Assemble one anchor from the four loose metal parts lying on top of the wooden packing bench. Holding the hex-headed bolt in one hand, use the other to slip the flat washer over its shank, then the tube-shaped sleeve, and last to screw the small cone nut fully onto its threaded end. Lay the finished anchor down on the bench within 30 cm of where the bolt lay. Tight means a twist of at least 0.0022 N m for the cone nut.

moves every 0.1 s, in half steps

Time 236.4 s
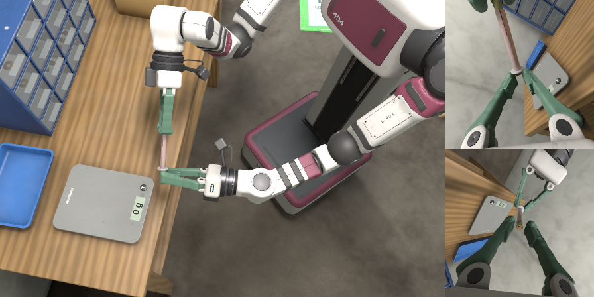C568 R473692337493565425534431437020e513700404 L471708318401500510506577564011e579713337

R500500500507426584500
R500500500507426584500
R500500500509426586500
R500498500509428588500
R502498500507426586500
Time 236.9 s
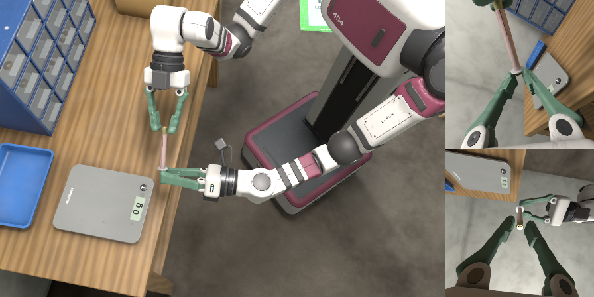C568 R473691337492565425599495486020e513700403 L471708318401500510506577564011e579713337

R502500500507426586500
R500500502507428586500
R500500500509426586500
R500500500509426586500
R500498500507426586500
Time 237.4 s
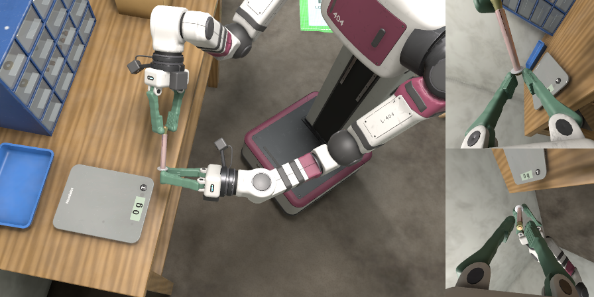C568 R473692337493565424558565550020e513700404 L471708318401500510506577564011e579713337

R500498500507426586500
R500500500507428586500
R502500500507428586500
R502500500509426586500
R500500500509426586500
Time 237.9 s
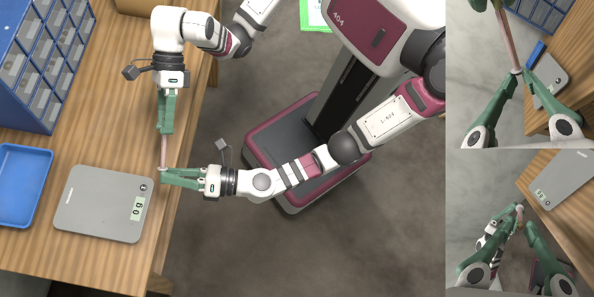C568 R473692337493565424454566560020e513700404 L471708318401500510506577564011e579713337

R500500500507432580488
R500500502505458550500
hold
R500498500500498502500
hold
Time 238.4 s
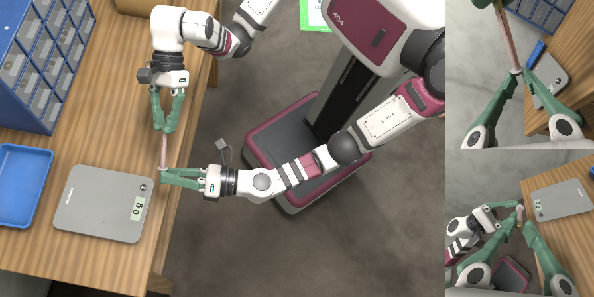C568 R473691337493565424423545545011e512700404 L471708318401500510506576564011e579713337

hold
hold
hold
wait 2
R502500500496532464500
R502500500493564426500
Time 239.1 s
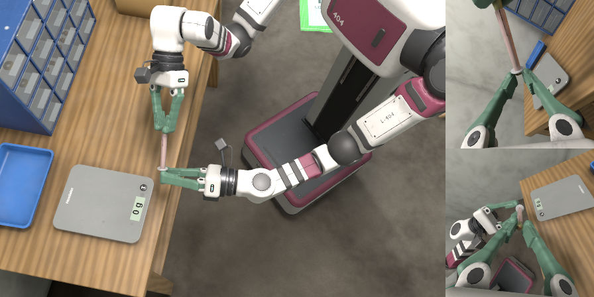C568 R473692337493564424434554552010e513700404 L471708318401500510507576564011e579713337

R500500500493572414500
R500500500493574412500
R500500500491574412500
R502498500491574414500
R500498502493574414500
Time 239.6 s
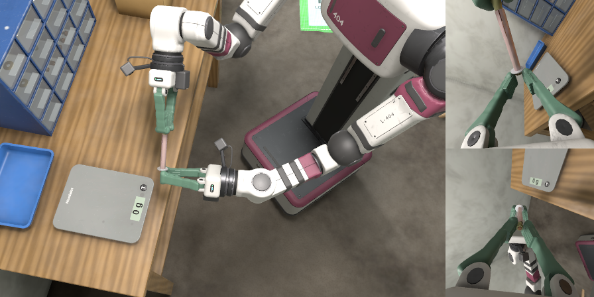C568 R473692337493564424536573558010e513700404 L471708318401500510507576564011e579713337

R500500500493572414500
R500500500493564424500
R500500500495552440500
R500500500498532464500
R502498500498514484510
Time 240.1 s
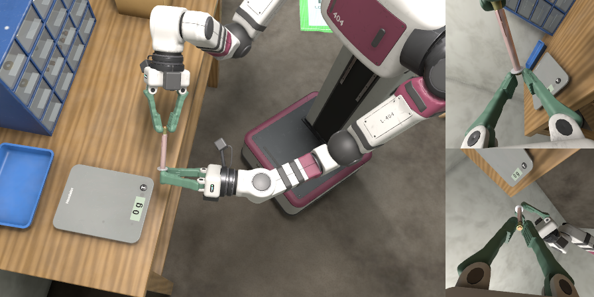C568 R473692337493565424592533519010e512700404 L471708318400500510507576564011e579713337

hold
R500500500500500498500
R500500500
hold
hold
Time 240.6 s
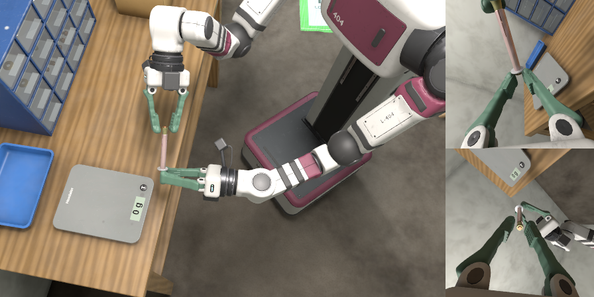C568 R473692337493565424594530518020e512700404 L471708318401500510506577564011e579713337

R500500502500496506500
R500500502502470536500
R500500500507444568500
R500500500507432580500
R502498500507430582500
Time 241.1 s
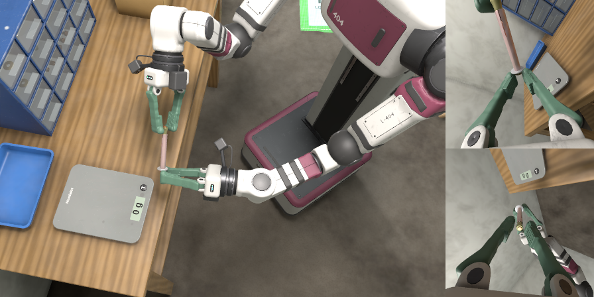C568 R473692337493565424561563548020e512700404 L471708318401500510506577564011e579713337

R502500500507430582500
R500500500507430584500
R500500500507430584500
R502500500509430582500
R502500500509428582500
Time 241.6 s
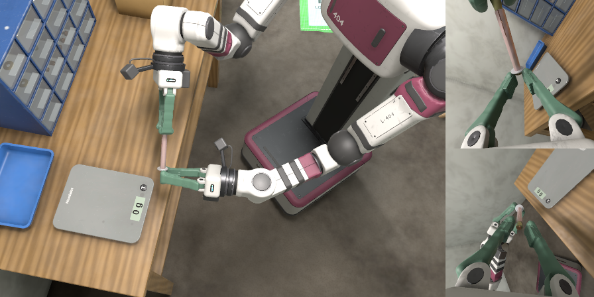C568 R473692337493565424463569562020e513700404 L471708318401500510506577564011e579713337

R500498500507434578480
R500498500502460548500
hold
R500500500500498502500
hold
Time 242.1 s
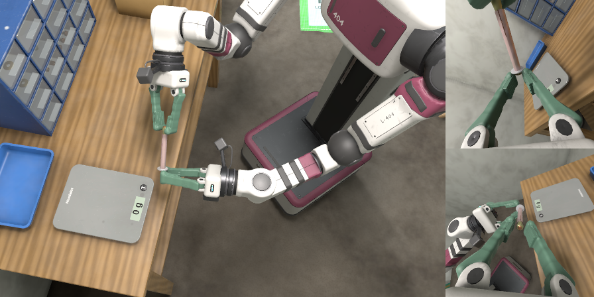C568 R473692337493564424423545545016e513700404 L471708318401500510506577564011e579713337

hold
hold
hold
hold
hold
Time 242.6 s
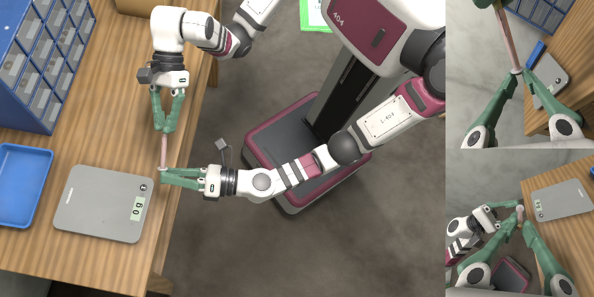C568 R473692337493564424423545545010e513700404 L471708318401500510507576564011e579713337

hold
hold
hold
R500500500 L500500500500500500508
hold
R500502498500504494500
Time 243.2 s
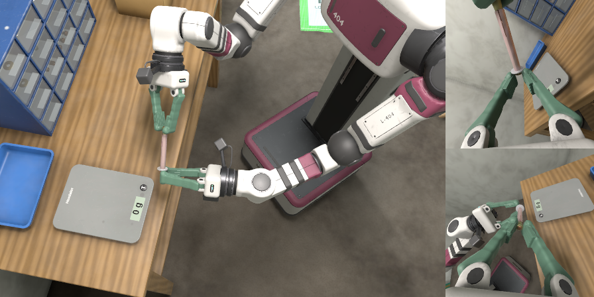C568 R473692337493564424423545545010e513700404 L471708318401500510507576564011e579713337

R500502498498528466500
R502500500495556436500
R502500500493566422500
R500500500493566420500
R500500500493568420500
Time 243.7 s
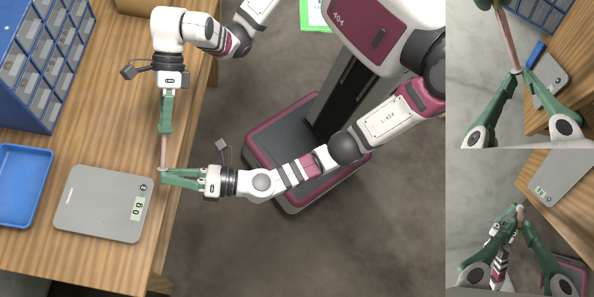C568 R473692337493564424487575565010e513700404 L471708318401500510507576564012e579713337

R500500500493568420500
R502502500493568420500
R500502500493568420500
R500500500493568420500
R500500498493566420500
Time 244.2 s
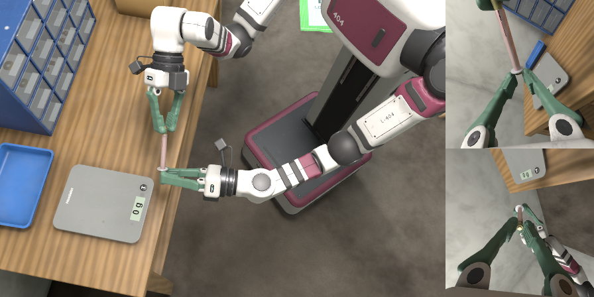C568 R473692337493564424577552537010e513701404 L471708318401500510507576564011e579713337

R500500498493566420500
R502500500493568420500
R502500500493568420500
R502500500493566420500
R500500498493566420500
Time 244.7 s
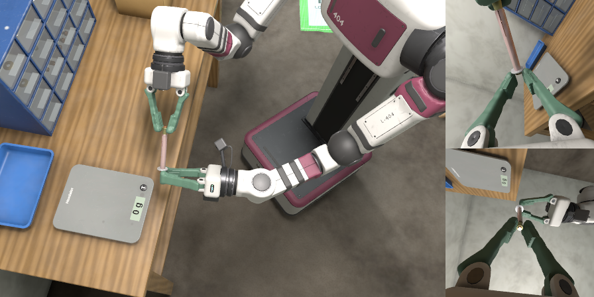C568 R473692337493564424595481475010e513701404 L471708318401500510507576564011e579713337

R500500498493564422500
R500502500493552438500
R500502500496536456500
R502500500498530464500
R502500498498528466500
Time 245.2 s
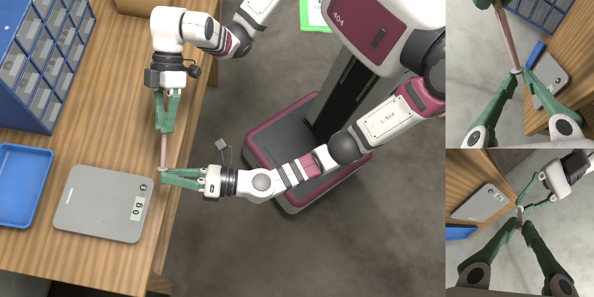C568 R473692337493564424552437442010e513701404 L471708318401500510507576564011e579713337

R500500498498522474500
R500500498498516480500
R500500500498514482500
R502502500500512484500
R502502500500508490500
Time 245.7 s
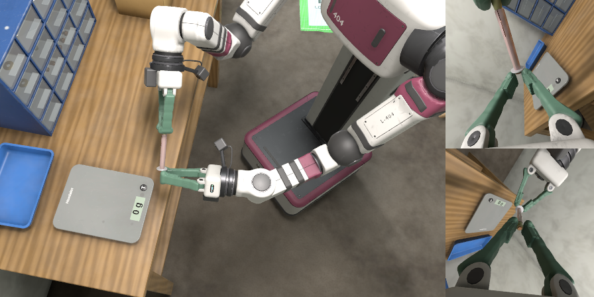C568 R473692337493564424527428436010e513700404 L471708318400500510507577564009e579713337

hold
R500500498
hold
L500498502500500500513
hold
hold
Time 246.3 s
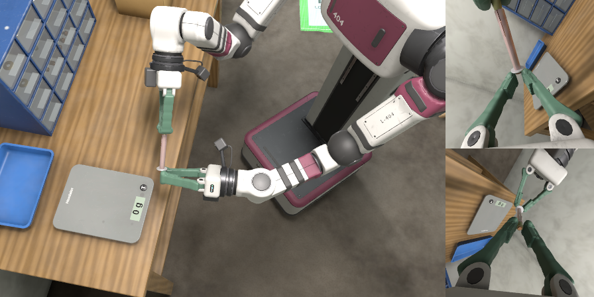C568 R473692337493564424525427436010e513700404 L471708318400500510507577564009e579713337

hold
hold
hold
hold
R500498502498506492500
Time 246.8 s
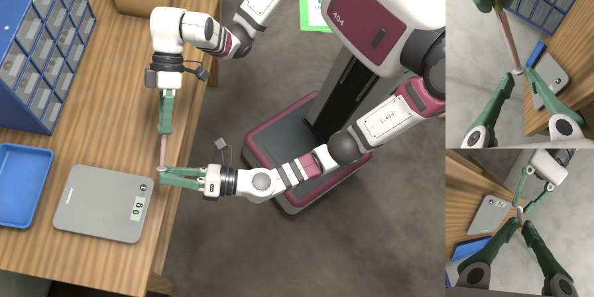C568 R473692337493565424525427436010e513700404 L471708318401500510507577564022e579713337

R500498502498514484500 L500500500
R500498502498520478500 L498500500
R502498502496524474500 L496500500
R502498502496524472500 L496500500
R500498500496522472500 L496500502
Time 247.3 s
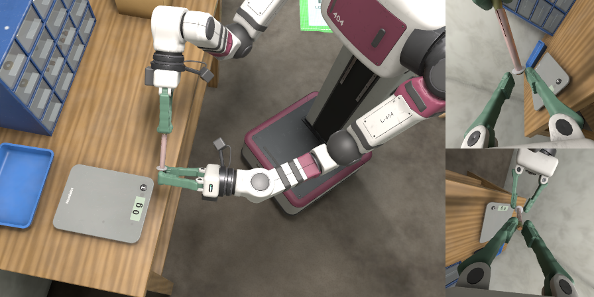C568 R473692337492564423496423436010e513701404 L470708318401500510507576564022e579713337

R500498500496520476500
R500500500498518480500
L500500500
hold
R500498500498500500500
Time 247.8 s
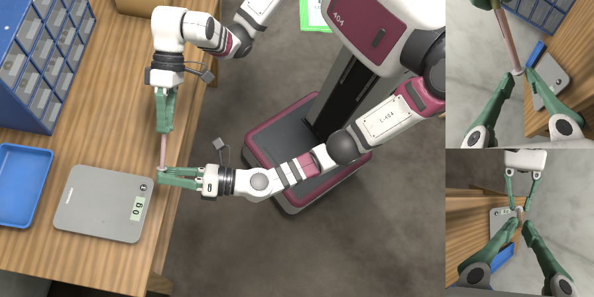C568 R473692337492564423478424439010e513701404 L470708318400500510507576564022e578713337

hold
R500500502500500500500
hold
L500500500
L498500502500500500488
L498500502
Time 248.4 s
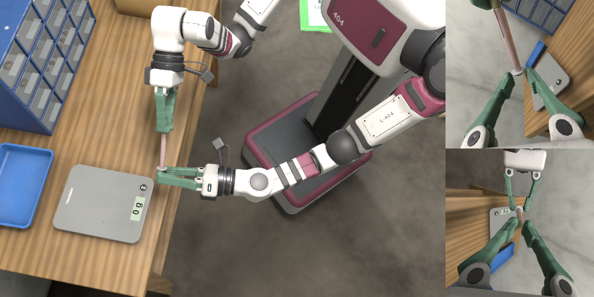C568 R473692337492563423477424439010e513701405 L469708318400500510507576564022e578713337

hold
R502498500
hold
hold
hold
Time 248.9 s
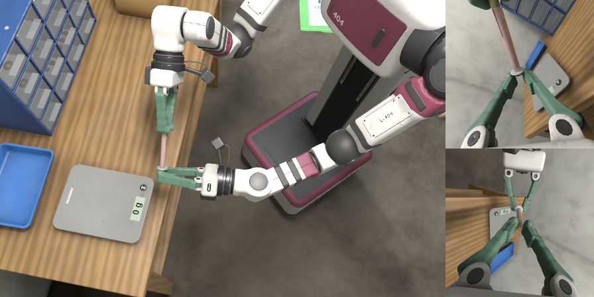C568 R473692337492563423478424439010e513701404 L469708318400500510507576564012e578713337

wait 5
R500500500
hold
R500502498
hold
hold
R500500498498510490500
R500500498498518480500
R500500500496520476500
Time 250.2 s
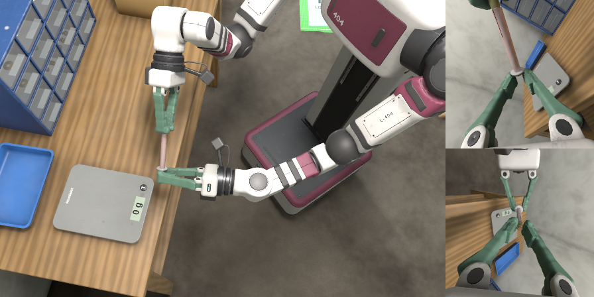C568 R473692337492563423465426443010e513701404 L469708318400500510507576564012e578713337

R500500500496520478500
R500500498498512486500
hold
hold
R500500500498510490500
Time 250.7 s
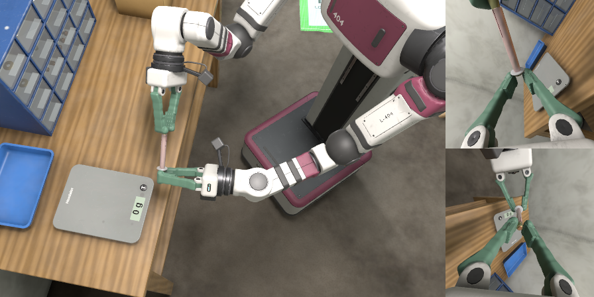C568 R473692337492563423453429447010e513701404 L469708318400500510507576564012e578713337

R500500500496518480500
R500500498496520478500
R500500498498520478500
R502500498498512486500
hold
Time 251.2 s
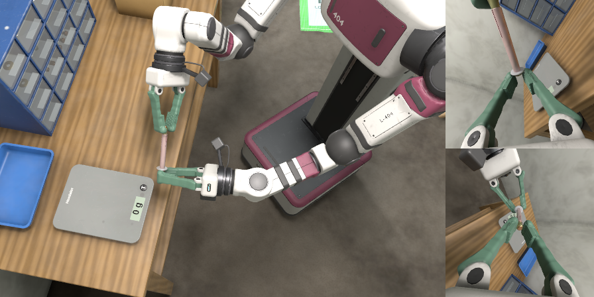C568 R473692337491562422435438457010e514701404 L469708318400500510507576564012e578713337

hold
R500500500500504496500
R500500498498506492500
R500500498498506492500
R500502500498506492500
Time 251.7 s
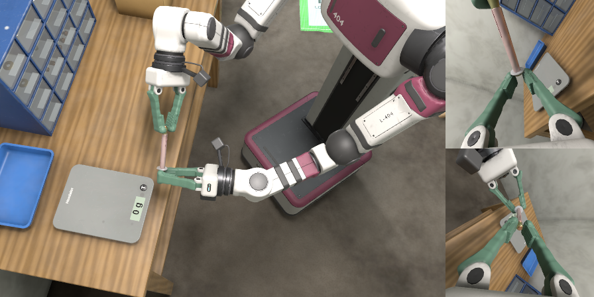C568 R473692337491562422430441461010e514702404 L469708318400500510507576564012e578713337

hold
R500500498500502500500
R500500498
hold
L502498502500500500520
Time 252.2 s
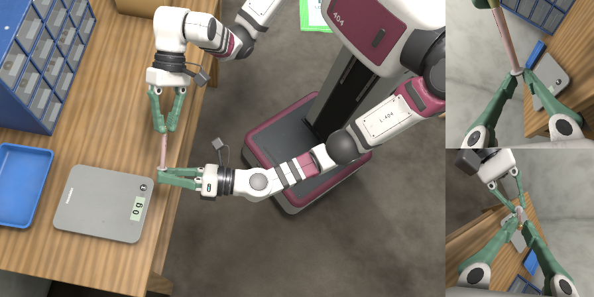C568 R473692337491562422428442462010e514702404 L469708318400501510507576564012e578713337

hold
L500498500
R500500500500500500500 L500498500
hold
hold
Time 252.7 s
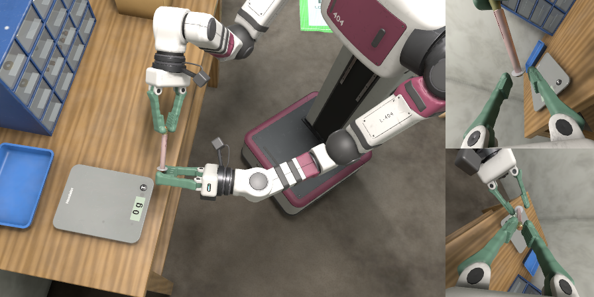C568 R473692337491562422428442462010e514702404 L469708318400501510507576564032e578713337

hold
hold
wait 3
R500498502 L504502498
R500496504 L508504494
R502492508 L518508488
